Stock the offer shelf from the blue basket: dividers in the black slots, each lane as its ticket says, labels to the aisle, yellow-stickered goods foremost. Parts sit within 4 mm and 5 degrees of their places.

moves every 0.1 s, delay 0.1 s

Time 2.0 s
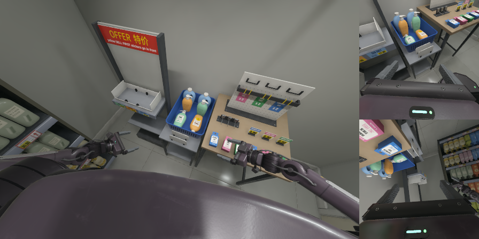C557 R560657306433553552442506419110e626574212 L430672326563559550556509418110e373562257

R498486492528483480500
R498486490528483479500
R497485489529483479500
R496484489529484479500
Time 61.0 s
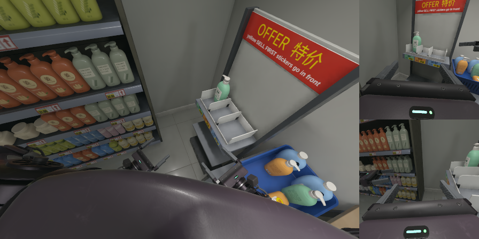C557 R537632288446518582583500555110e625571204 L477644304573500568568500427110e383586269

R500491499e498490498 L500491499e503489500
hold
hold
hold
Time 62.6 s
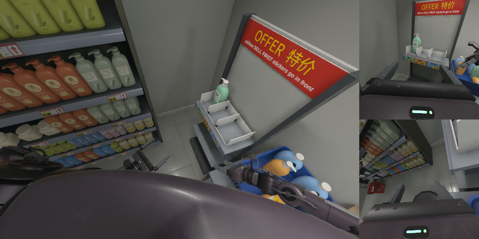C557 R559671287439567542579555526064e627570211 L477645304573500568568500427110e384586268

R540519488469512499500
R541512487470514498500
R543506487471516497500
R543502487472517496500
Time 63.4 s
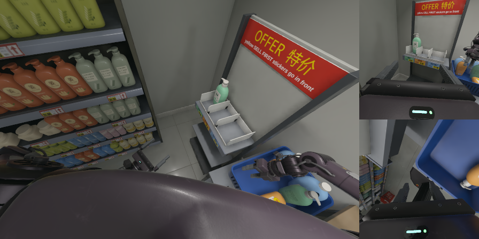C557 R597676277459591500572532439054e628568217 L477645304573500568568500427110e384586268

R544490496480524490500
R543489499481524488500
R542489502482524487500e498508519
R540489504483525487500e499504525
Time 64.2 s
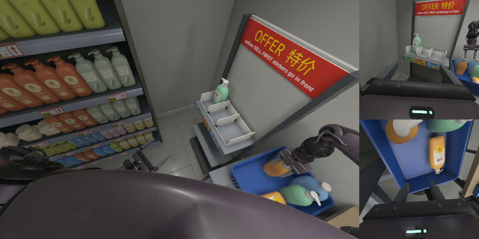C557 R632667280482595475511476403054e627569235 L477645304573500568568500427110e384586268

R534491514492526484500e496489535
R532492516493527482500e493492535
R528494515494527482500e491494534
R525496514496527481500e490495530
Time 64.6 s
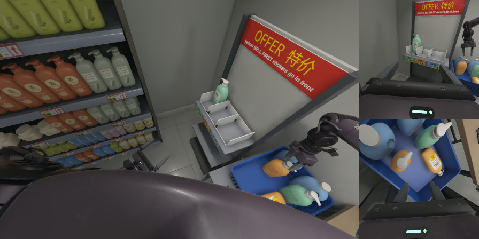C557 R647665287495595469464469412054e625565249 L477645304573500568568500427110e384586268

R522498512498527481500e491495527
R518500510501527481500e494495520
R514501508503525481500e496494512
R509503504504522484500e499498506
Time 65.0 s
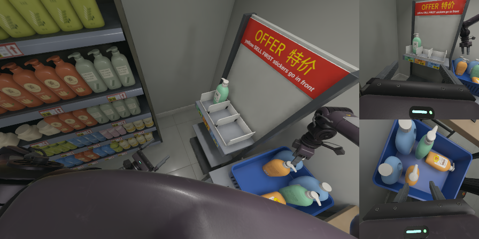C557 R656665291509594468425485436054e622562257 L477645303573500568568500427110e384586268

R505504502504518488500e499501501
R502503500503512492500
R500501500502507495500
R500500499501503497500
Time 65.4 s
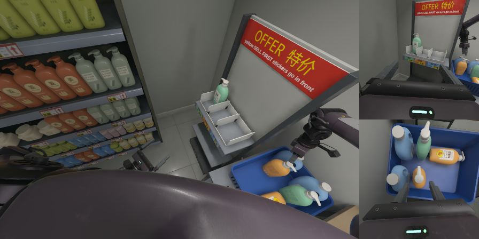C557 R657666292516594469412499452054e622562256 L477645303573500568568500427110e384586268

R499500499501501499500
hold
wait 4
R498498499
hold
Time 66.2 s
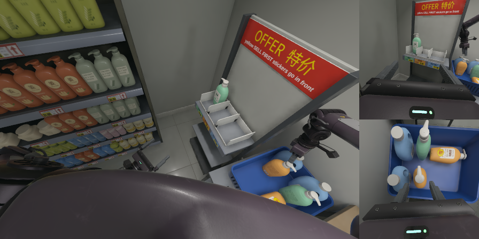C557 R657667292516594470412500453054e623562256 L477645303573500568568500427110e384586268

hold
R500508496500501500500
R501518494500502500500
R501524493500502500500
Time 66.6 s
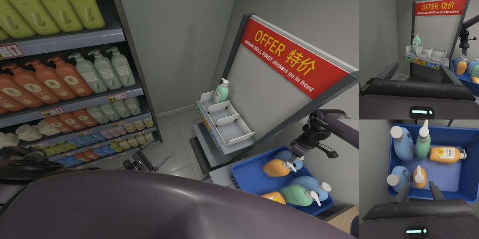C557 R658671291516594469411500454054e622564257 L477645303573500568568500427110e384586268

R501525494
R502523494500501499500
R502520494
R501517495
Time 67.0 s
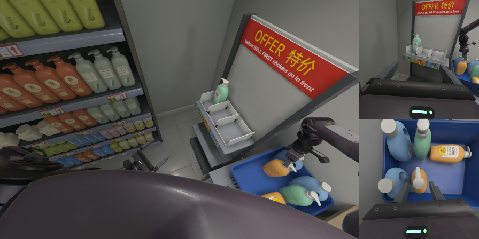C557 R659681289515594469410500456054e618571260 L477645303573500568568500427110e384586268

R500513496
R500507497
hold
hold
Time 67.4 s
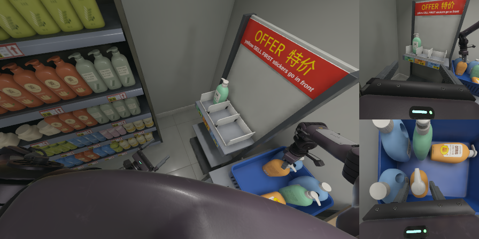C557 R659686288516594469410500456054e616574261 L477645303573500568568500427110e384586268

R499498499500500500460
R499499499500500500460
R499499499500500500460
hold
R499498499500500500460
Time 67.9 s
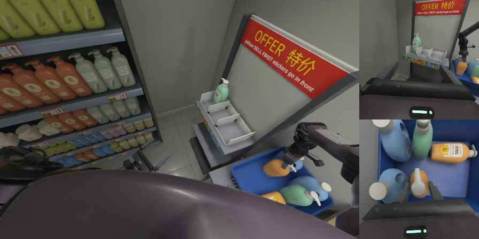C557 R659686288515594469410500456035e616574261 L477645303573500568568500427110e384586268

R499499499500500500465
hold
hold
hold
hold
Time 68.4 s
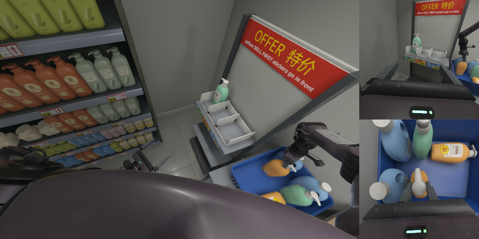C557 R659686288515594469410500456034e616575261 L477645303573500568568500427110e384586268

R499496499 L499498499
R499490499e500491501 L499491499e500492501
R499481499e500483501 L499483499e500484501
R499472499e502477499 L498477499e499478500
R497469499e503475499 L498478498e499479500
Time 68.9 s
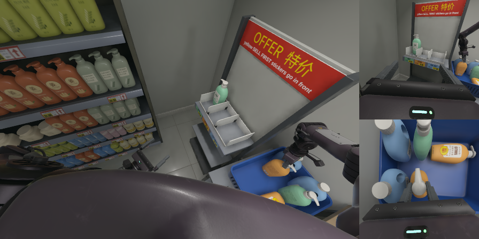C557 R659685288515594469410500456034e616572260 L477644303573500568568500427110e382584268

R498472499e501478500 L498480498e500481501
R499477499e499482502 L498482499e501482501
R499479499e498483503 L498483500e501482500
R498479500e498482503 L499482499e501482500
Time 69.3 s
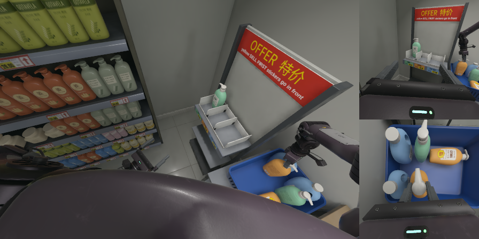C557 R659684288515594469410500456034e617572260 L477643303573500568568500427110e383585268

R498480500e497484503 L499484499e502484501
R498486499e494489505 L498490499e504489501
hold
hold
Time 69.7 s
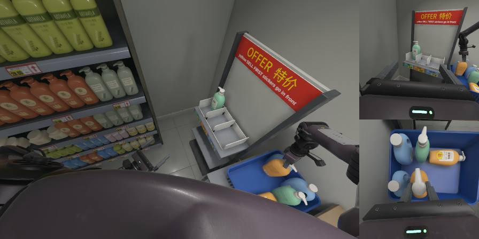C557 R659686288515594469410500456034e616574261 L477645303573500568568500427110e384586268

hold
hold
hold
R498490499500496500500
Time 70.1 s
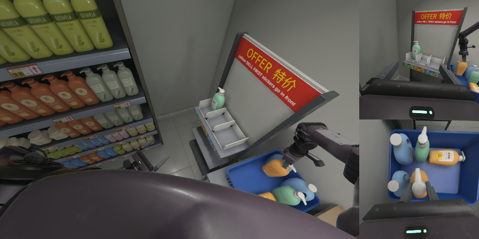C557 R659686288515594469410500456034e616574260 L477645303573500568568500427110e383586268

R498485499500492500500
R497480499500487500500
R494477498500483500500
R491474497500481500500
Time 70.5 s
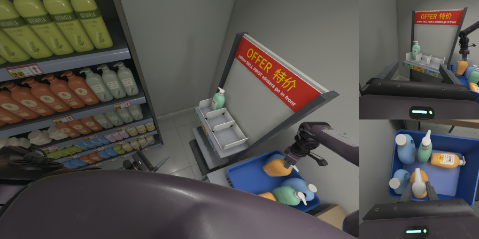C557 R658680288520594472419500442034e622566253 L477645303573500568568500427110e383586268

R488473496500480500500
R485474496500480500500
R483474495500480500500
R481474495500480500500
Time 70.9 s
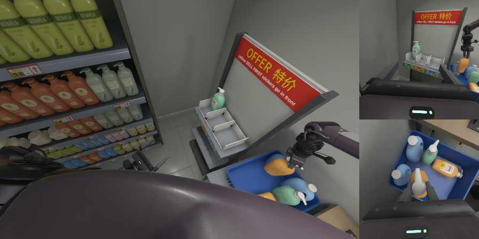C557 R653670286528594480440500420034e628558241 L477645303573500568568500427110e383586268

R479474496500480500500
R476475496499480501500
R474475496499480500500
R472475497500480500500
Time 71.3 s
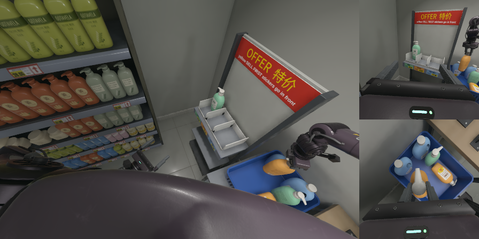C557 R644660285533594488469499405034e630553231 L477645303573500568568500427110e383586268

R470475499500480500500
R469475499500480500500
R468475501500479500500
R467476503500479500500
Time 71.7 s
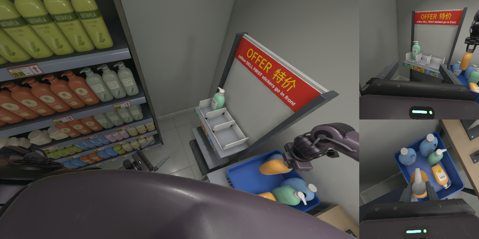C557 R631650284535594499500499400034e630551223 L477645304573500568568500427110e383586268

R465476505500480500500
R464476507500480500500
R463475511500480500500
R463475515500480500500e500495518
